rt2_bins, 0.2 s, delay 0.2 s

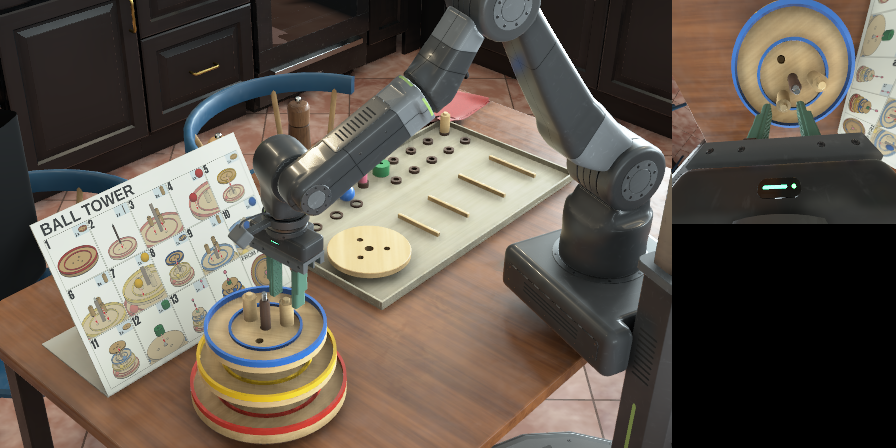R 117 567 189, 1 2 -100, 92 39 2, 36. Base. Camera -1067 1063 1152, 75 -37 -55, -44 -90 -1

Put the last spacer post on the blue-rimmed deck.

0 153 102 124 128 128 107 172 128 128 128
